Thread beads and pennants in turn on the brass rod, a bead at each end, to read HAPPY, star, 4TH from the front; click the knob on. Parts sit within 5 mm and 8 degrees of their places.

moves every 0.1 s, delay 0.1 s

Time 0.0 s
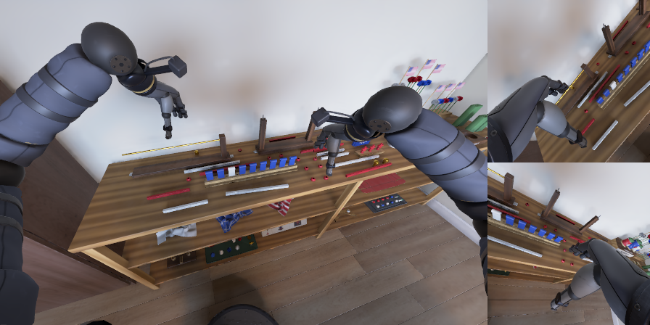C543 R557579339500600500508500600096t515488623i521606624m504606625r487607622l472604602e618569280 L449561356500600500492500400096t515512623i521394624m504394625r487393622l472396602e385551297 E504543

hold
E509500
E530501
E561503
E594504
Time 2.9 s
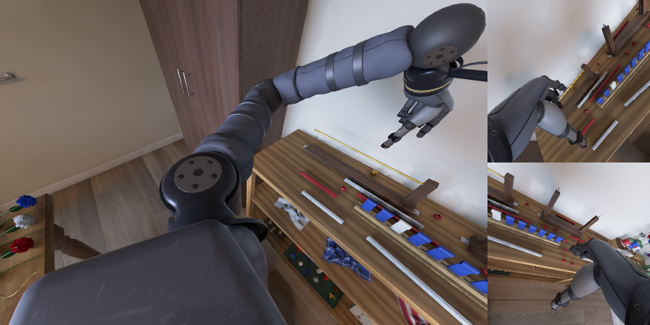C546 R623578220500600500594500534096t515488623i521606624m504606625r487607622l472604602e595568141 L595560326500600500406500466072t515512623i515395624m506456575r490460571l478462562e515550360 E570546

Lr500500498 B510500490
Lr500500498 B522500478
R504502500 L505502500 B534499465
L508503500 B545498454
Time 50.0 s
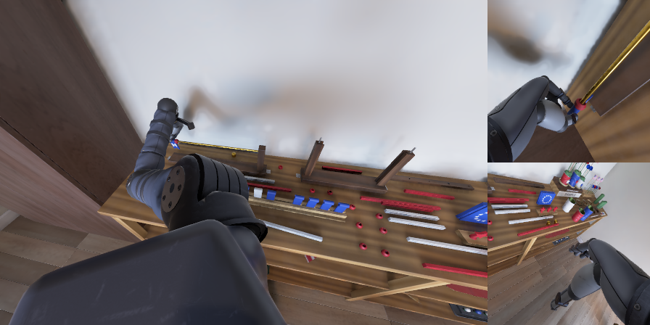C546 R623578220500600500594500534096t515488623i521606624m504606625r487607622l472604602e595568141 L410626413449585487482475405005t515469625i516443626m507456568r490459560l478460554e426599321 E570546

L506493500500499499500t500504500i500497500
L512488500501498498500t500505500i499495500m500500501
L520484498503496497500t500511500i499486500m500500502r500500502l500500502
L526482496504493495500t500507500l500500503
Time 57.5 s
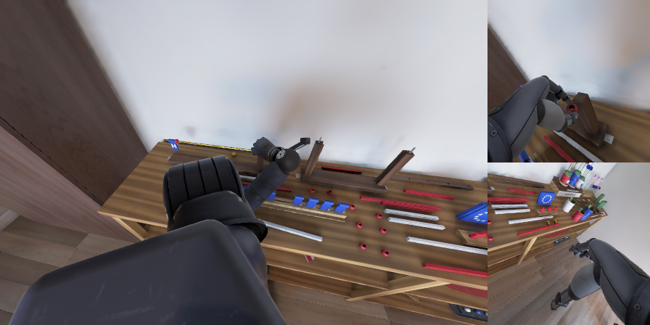C546 R623578220500600500594500534096t515488623i521606624m504606625r487607622l472604602e594568141 L514617380497589546555540426007t515467624i516435625m506455562r490457556l478458551e477634303 E570546

L443489522491507513500
L442492525490507513500
L442495526488507513500
L442496526488506513500e465483518
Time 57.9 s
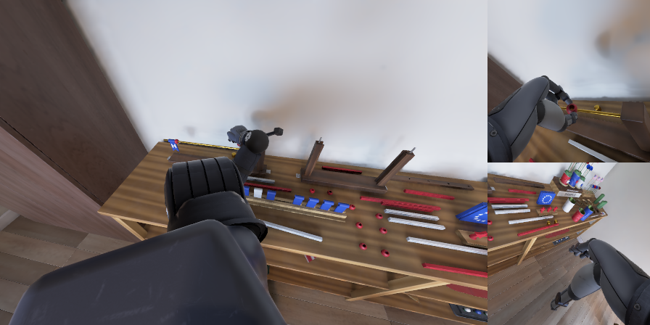C546 R623578220500600500594500534096t515488623i521606624m504606625r487607622l472604602e595568141 L488612390483593533538537415007t515467624i516435625m506455562r490457556l478458551e463629310 E570546

L442497525488507514500
L442498524487507514500
L441498521487507515500
L441499519487508516500
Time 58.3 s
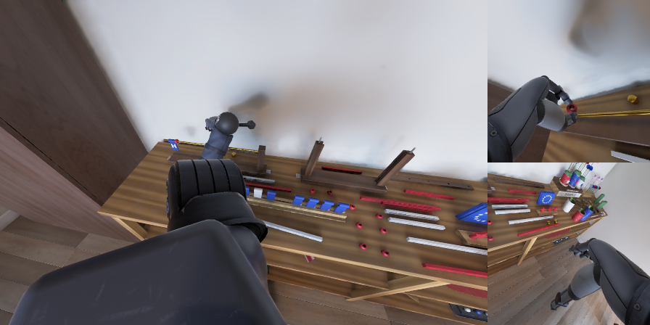C546 R623578220500600500594500534096t515488623i521606624m504606625r487607622l472604602e595568141 L462611401466593517522525406007t515467624i516435625m506455562r490457556l478458551e448620316 E570546

L440502517487508517500e466477503
L440504515487508518500t503484495i502517494e466476500
L440505513487509518500
L440508512487510518500
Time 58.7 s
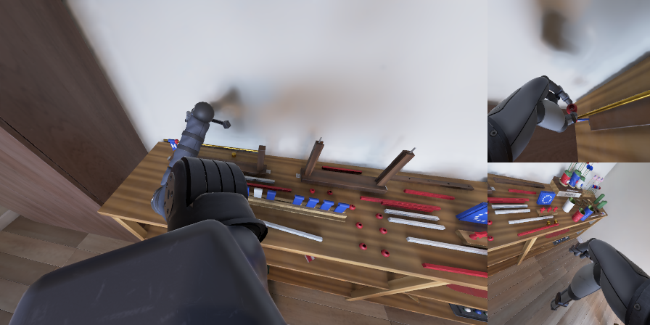C546 R623578220500600500594500534096t515488623i521606624m504606625r487607622l472604602e595568141 L434612408444583504505508400007t516467624i516436625m506455562r490457556l478458551e434610317 E570546

L441512510488510517500
L443516509489510516500
L449519508490509515500
L456520507492508513500
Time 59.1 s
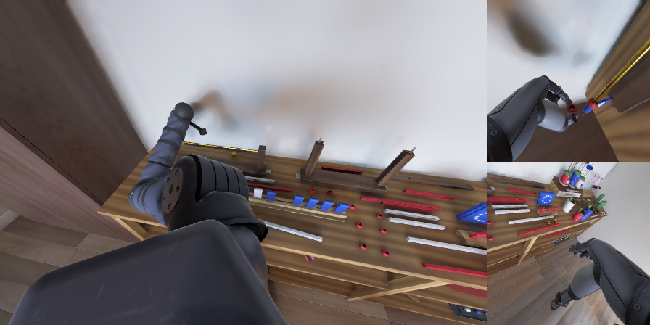C546 R623578220500600500594500534096t515488623i521606624m504606625r487607622l472604602e595568141 L408617412426567500490489401007t516467624i516436625m506455562r490457556l478458551e425602315 E570546

L465519506493507510500
L472518504494506508500
L481516503496505506500
L488514501498503504500
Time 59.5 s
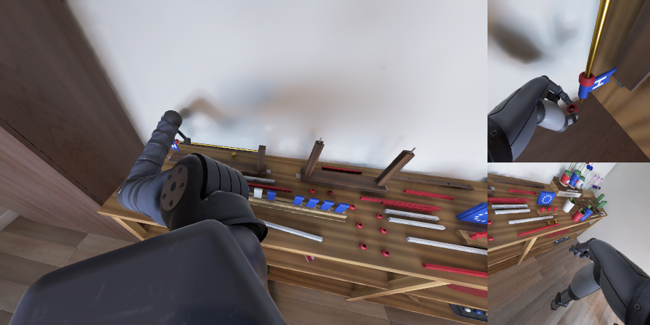C546 R623578220500600500594500534096t515488623i521606624m504606625r487607622l472604602e595568141 L393624415417555501483476404007t516467624i516436625m506455562r490457556l478458551e422599314 E570546

L494508500499502503500
hold
hold
hold
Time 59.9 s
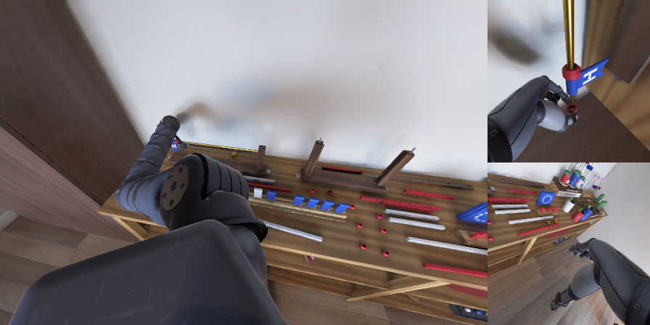C546 R623578220500600500594500534096t515488623i521606624m504606625r487607622l472604602e595568141 L390627415415552502482474405007t516467624i516436625m506455562r490457556l478458551e422599313 E570546

L509500497
L518500495500500499500
L517500496
L513500497500499500500
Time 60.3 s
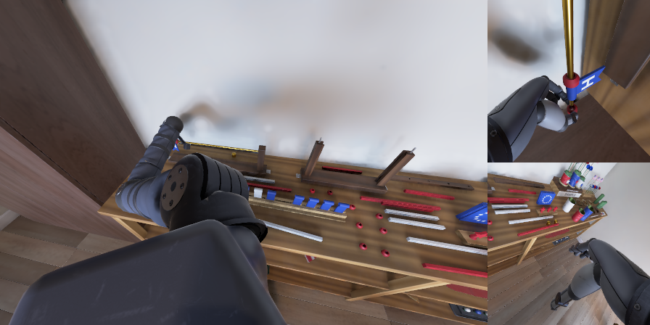C546 R623578220500600500594500534096t515488623i521606624m504606625r487607622l472604602e595568141 L396627414415553503481475405007t516467624i516436625m506455562r490457556l478458551e422600313 E570546

L510500498e500500500
L510500498
L514500497
L519500496
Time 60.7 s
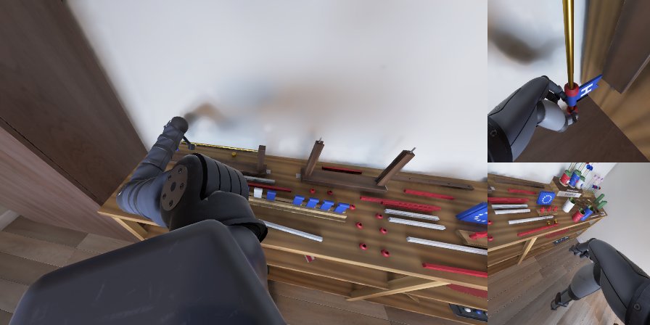C546 R623578220500600500594500534096t515488623i521606624m504606625r487607622l472604602e595568141 L400627413415553502482474405007t516467624i515436625m506455562r490457556l478458551e423601312 E570546

L519500496t500484495
L515500497
L507500499
L501500500
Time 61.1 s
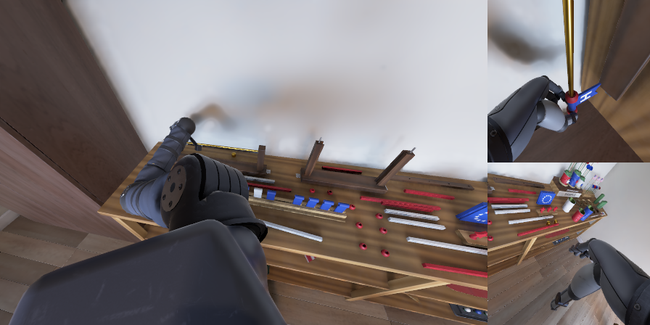C546 R623578220500600500594500534096t515488623i521606624m504606625r487607622l472604602e594568141 L408627412415553502482474405007t515468624i516436625m506455562r490457556l478458551e424603312 E570546

hold
hold
L500499500t502487496i502512496
Lt500496499i500504499
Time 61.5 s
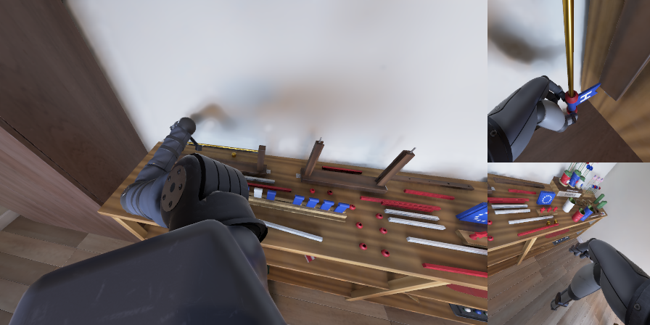C546 R623578220500600500594500534096t515488623i521606624m504606625r487607622l472604602e595568141 L408627412415553502482474405008t515468624i516436625m506455562r490457556l478458551e424603312 E570546

L500498500t500501500i500499500
L501497500500501500500t500502500i500498500
L505493500499503500500t500503500i500497500
L510488499498506499500t500504500i500496500
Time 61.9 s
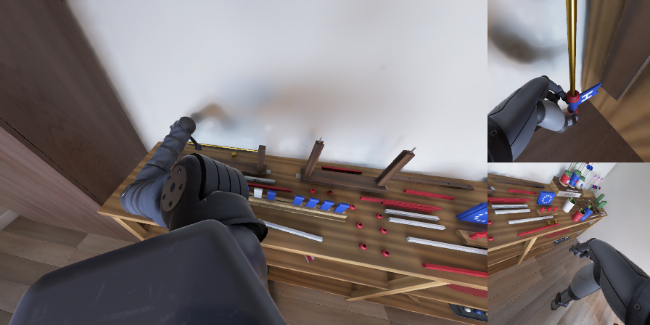C546 R623578220500600500594500534096t515488623i521606624m504606625r487607622l472604602e595568141 L409626412415553503480474406011t515470624i515433625m506455562r490457556l478458551e424602312 E570546

L517485496497510499500t500507500i500496500m500501505r500502504l500502503
L522485493496514499500i500498500m500501506l501503505
L529485489495518498500i500499500m500500506r500502507l501502506e497502489
L534485486494522498500t500502500m500500506e498504488
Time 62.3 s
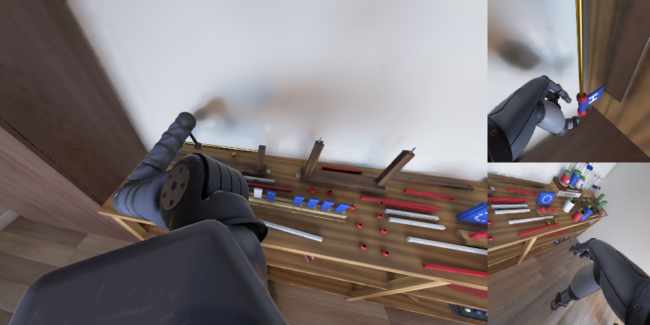C546 R623578220500600500594500534096t515488623i521606624m504606625r487607622l472604602e595568141 L419619409418555518460469414019t515476624i515430625m506456568r490459560l479460555e421601309 E570546

L538489483493525497500m500500502r500500504l500500504e495500486
L541493480492527497500m500500502r500500502l500500502e499505486
L543497477492528498500m500500502r500500502l500500502e499505486
L543500476491529498500r500500502e501506487
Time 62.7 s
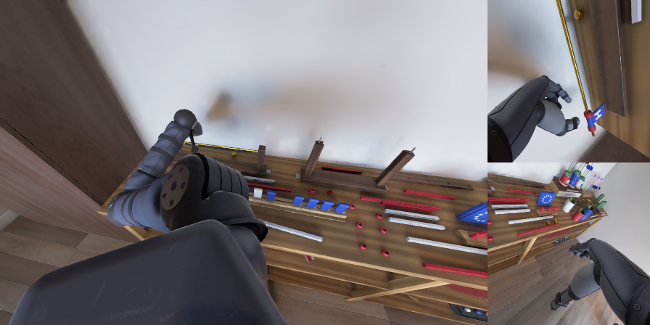C546 R623578220500600500594500534096t515488623i521606624m504606625r487607622l472604602e595568141 L437616402433561542429462440020t515477624i515429625m506456571r490459564l478460559e420602303 E570546

L541501475491529498500m500500502e503507490
L541502474492529497500m500500502e499502492
L541503473491529497500l500501500e494495494
L540502473491529498500e501500500
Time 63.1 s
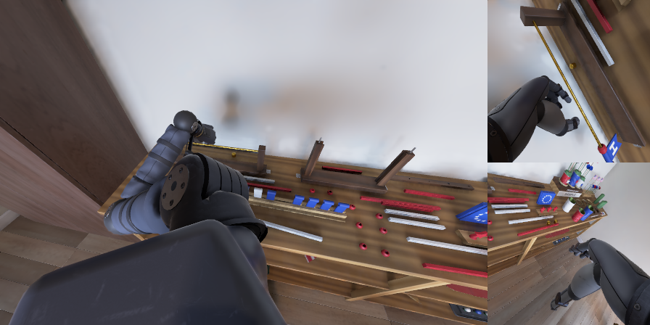C546 R623578220500600500594500534096t515488623i521606624m504606625r487607622l472604602e595568141 L456617390457569559410459482020t515477624i515429625m506456573r490459566l478461559e419603299 E570546

L540503474491529498500e507507504
L541504475491530498500e505504508
L541505475491530498500
L540505475491529498500
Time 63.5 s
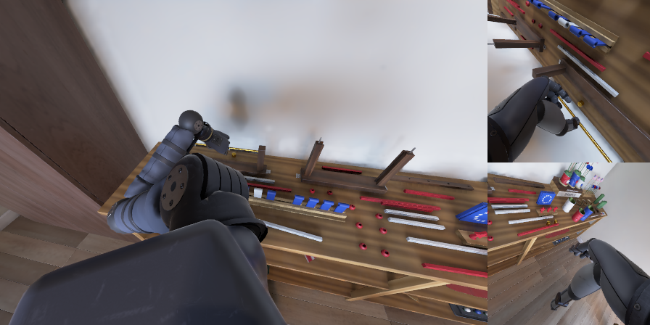C546 R623578220500600500594500534096t515488623i521606624m504606625r487607622l472604602e594568141 L473618380483576563411461523020t515477624i515429625m506456574r490459566l478461559e421604300 E570546

L539505476491529498500
L538506477491529498500
L537507477491529497500
L536508478491529497500
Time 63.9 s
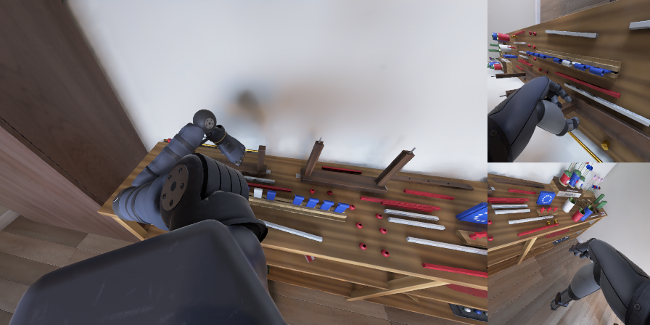C546 R623578220500600500594500534096t515488623i521606624m504606625r487607622l472604602e595568141 L493621368515584551433470568020t515477624i515429625m506456574r490459566l478461559e423602310 E570546

L535508478490528498500
L534508478490528497500e511491532
L533508478491529497500e512490532
L532509479491528497500e517492532
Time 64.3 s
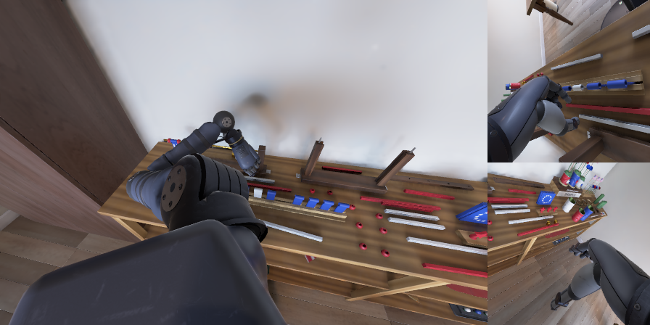C546 R623578220500600500594500534096t515488623i521606624m504606625r487607622l472604602e595568141 L509625357536589527469484594020t515477624i515429625m506456574r490459566l478461559e428598324 E570546

L531510480492527497500
L529510481492525497500
L524509484493522497500
L519508487495518497500
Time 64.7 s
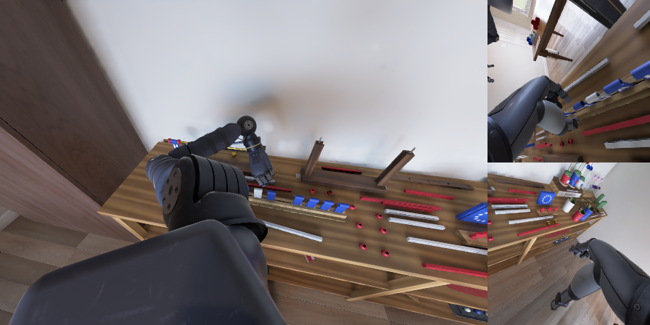C546 R623578220500600500594500534096t515488623i521606624m504606625r487607622l472604602e594568141 L522630347545589501506496600020t515477624i515429625m506456574r490459566l478461559e437596337 E570546

L514507490496513498500
L510506493497509499500
L505503496498505499500
hold
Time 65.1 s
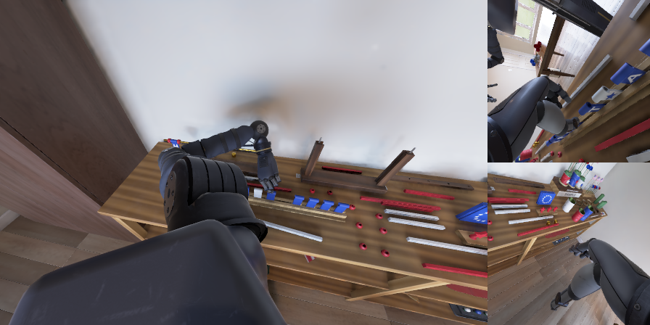C546 R623578220500600500594500534096t515488623i521606624m504606625r487607622l472604602e594568141 L527632343546588490521500598020t515477624i515429625m506456574r490459566l478461559e443595342 E570546

L500500500
hold
L500501500
L500507500
L500513500
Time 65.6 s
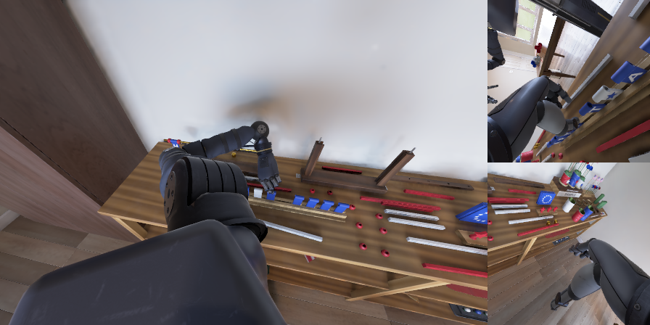C546 R623578220500600500594500534096t515488623i521606624m504606625r487607622l472604602e595568141 L527633344546588490521500598020t515477624i515429625m506456574r490459566l478461559e443595342 E570546

L500515500501500500500
L500516500
L500514500
L500510500
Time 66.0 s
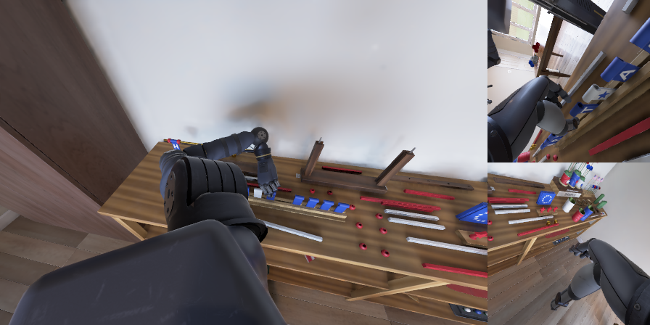C546 R623578220500600500594500534096t515488623i521606624m504606625r487607622l472604602e595568141 L527640344546588490521500598020t515477624i515429625m506456574r490459566l478461559e443597340 E570546

L500505500
hold
hold
L500499500t500496500i500503500
L499498500t500495500i500504500
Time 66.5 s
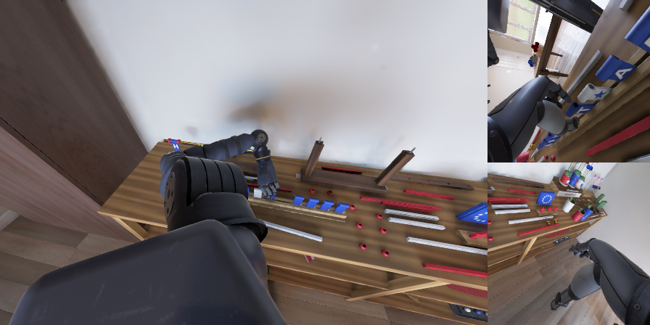C546 R623578220500600500594500534096t515488623i521606624m504606625r487607622l472604602e595568141 L527641344546588490521500598019t515477624i515430625m506456574r490459566l478461559e443597340 E570546

hold
L500500500t500496500i500504500
Lt500496500i500504500
Lt500496500i500504500
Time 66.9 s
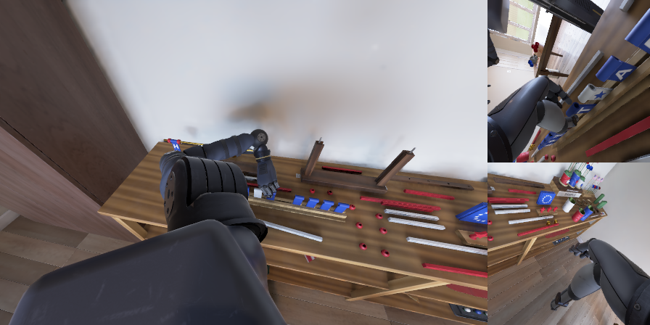C546 R623578220500600500594500534096t515488623i521606624m504606625r487607622l472604602e595568141 L527641344546588490521500598011t515471624i516434625m506456574r490459566l478461559e443597340 E570546

Lt500496500i500504500
Lt500496500i500504500
Lt500496500i500505500
Lt500498500i500503500
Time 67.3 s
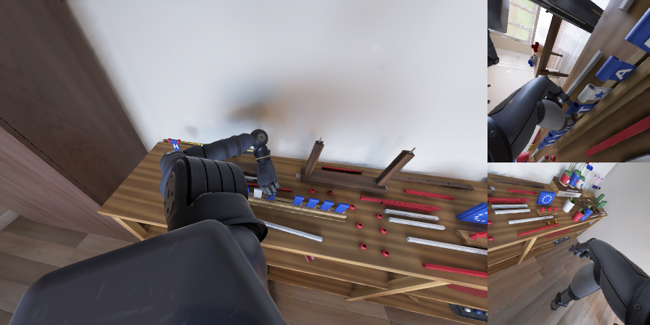C546 R623578220500600500594500534096t515488623i521606624m504606625r487607622l472604602e595568141 L527641344546588490521500598005t515467625i516438626m506456574r490459566l478461559e443597340 E570546

Lt500497499i500504499
Lt500494498i501506498m500500497r500500497l501499498
hold
Lt500492498i501507498m500500497l501499497
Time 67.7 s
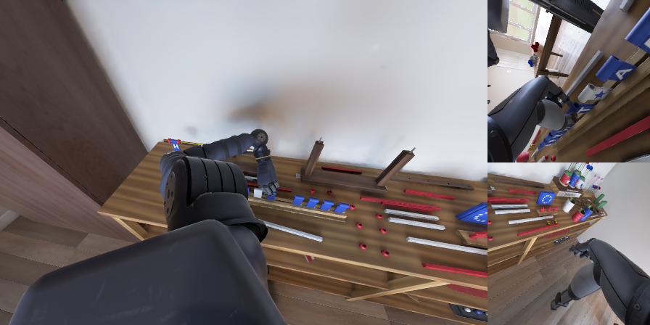C546 R623578220500600500594500534096t515488623i521606624m504606625r487607622l472604602e595568141 L527641344546588490521500598004t515467624i516440625m506456572r490459564l479461558e443597340 E570546

L500499500m500500497r500500497
L500497500t501492498m500500497l500500498e499495503
L500494500m500500497r500500497l500500498e499495503
L500490500
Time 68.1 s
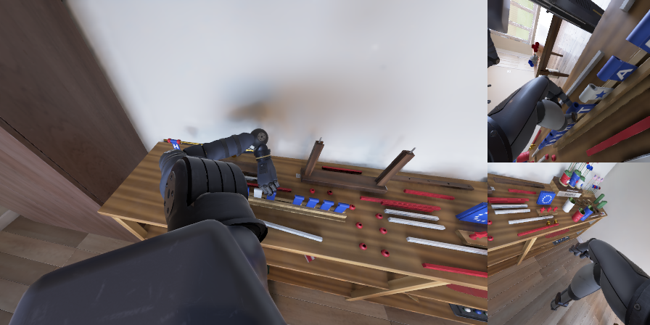C546 R623578220500600500594500534096t515488623i521606624m504606625r487607622l472604602e595568141 L527640344546588490521500598004t515466624i515440625m507456568r490459561l479460555e443596341 E570546

L499486500m500500497r500499498l500499498
L499480501500498500500
L498474502499495500500
L495470505499492500500
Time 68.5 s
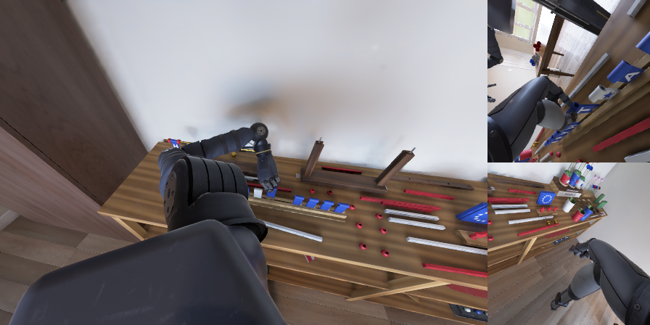C546 R623578220500600500594500534096t515488623i521606624m504606625r487607622l472604602e594568141 L527633344546588491519500598004t515466624i515440625m507456566r490459559l479459553e442595341 E570546

L492468507499488500500
L489469510500483500500
L486472513500478500500
L482478516499474499500
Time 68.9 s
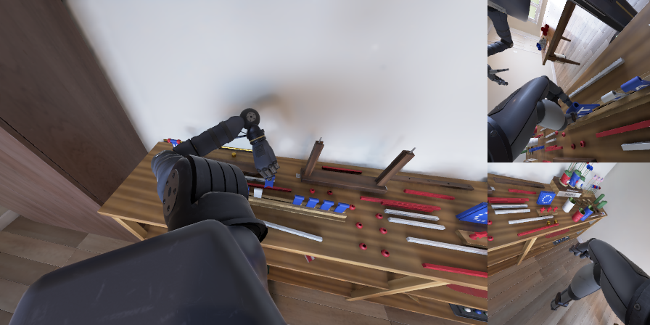C546 R623578220500600500594500534096t515488623i521606624m504606625r487607622l472604602e594568141 L523619348547588501497500600004t515466624i515440625m507456566r490459559l479459553e438595338 E570546

L478483518499472499500
L473487519499471500500e480507471
L469491520500470500500
L464494521500470501500
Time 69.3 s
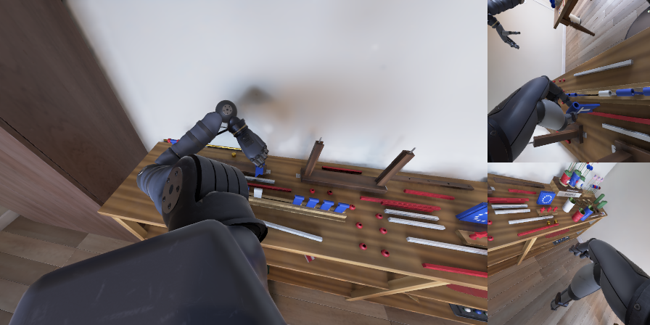C546 R623578220500600500594500534096t515488623i521606624m504606625r487607622l472604602e595568141 L510611359542588523450502586004t515466624i515440625m507456566r490459559l479459553e428600323 E570546

L459495521500471501500
L454495521500471501500
L450495521501471502500
L447495520501471502500
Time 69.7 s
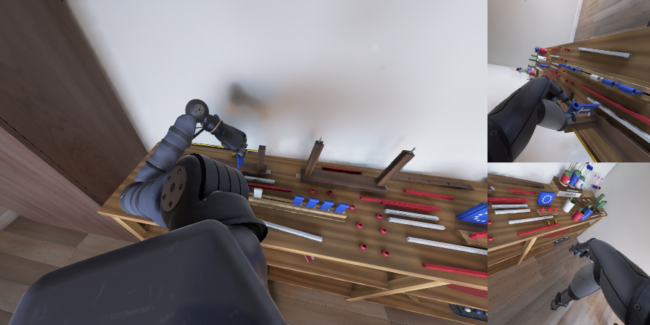C546 R623578220500600500594500534096t515488623i521606624m504606625r487607622l472604602e595568141 L489609369526588539417501555004t515466624i515440625m507456566r490459559l479459553e422602309 E570546

L445494519501472502500
L442494518501472502500
L441495516501472502500
L441496515501472502500e496500481
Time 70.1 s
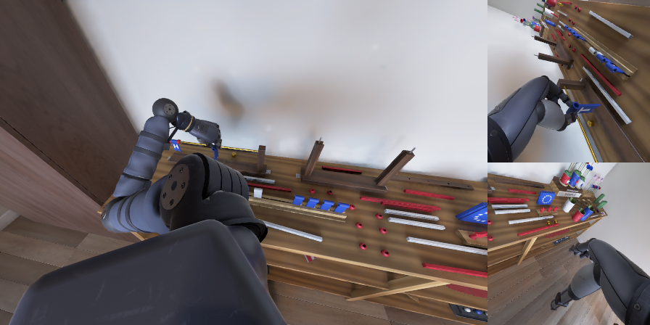C546 R623578220500600500594500534096t515488623i521606624m504606625r487607622l472604602e595568141 L463607377506588547401498515004t515466624i515440625m507456566r490459559l479459553e418602297 E570546

L441496515502472502500e503507488
L442498515501471501500e503507491
L444500516501470501500e500501493
L445501519501470501500
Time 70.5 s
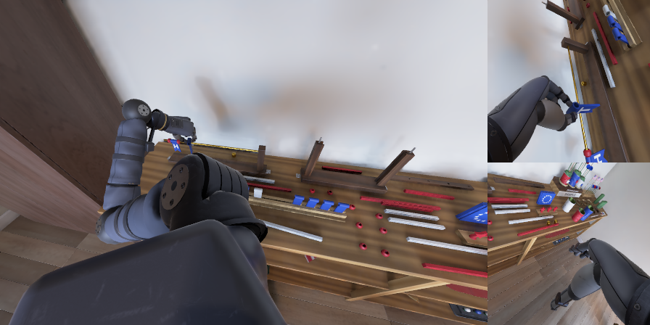C546 R623578220500600500594500534096t515488623i521606624m504606625r487607622l472604602e594568141 L439605383486588546403498476004t515466624i515440625m507456566r490459559l479459553e419603294 E570546

L446503521501470500500
L448506524501470500500
L451509528501470500500
L454513532501470500500
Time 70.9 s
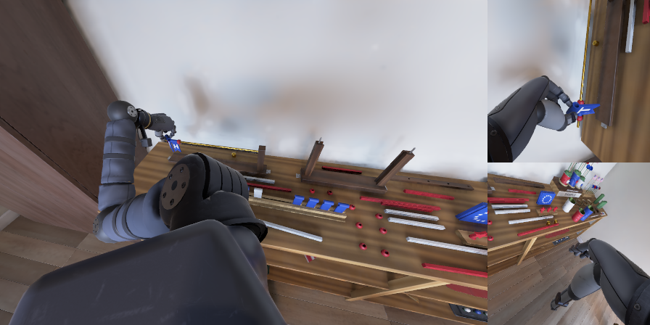C546 R623578220500600500594500534096t515488623i521606624m504606625r487607622l472604602e595568141 L414607393468588536424498435004t515466624i515440625m507456566r490459559l479459553e418602294 E570546

L458517534501471500500
L464522534500473500500
L471525532500476500500
L479524528501480500500
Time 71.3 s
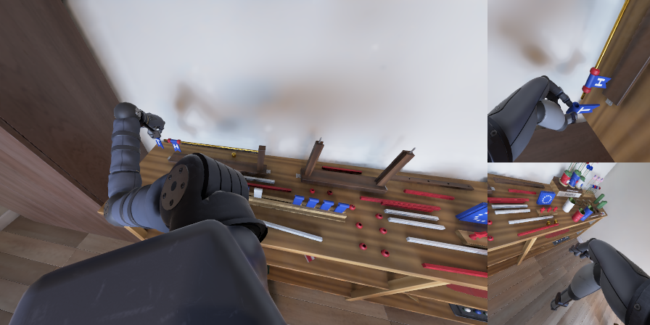C546 R623578220500600500594500534096t515488623i521606624m504606625r487607622l472604602e595568141 L395616406457588519458499409004t515466624i515440625m507456566r490459559l479459553e419601303 E570546

L486523523501484500500
L492520517500489500500
L498517513500493500500
L501509508
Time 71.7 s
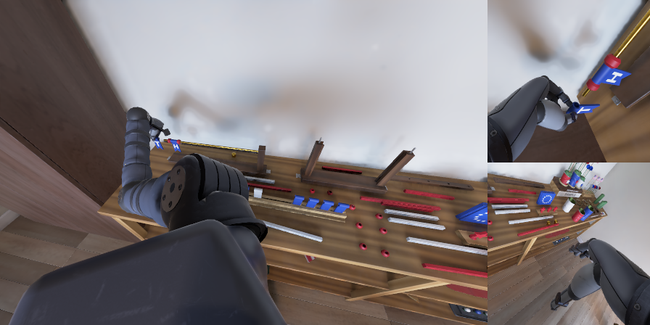C546 R623578220500600500594500534096t515488623i521606624m504606625r487607622l472604602e595568140 L389626415455589509481500402004t515466624i515440625m507456566r490459559l479459553e424601314 E570546

hold
L501500500
hold
L501500500
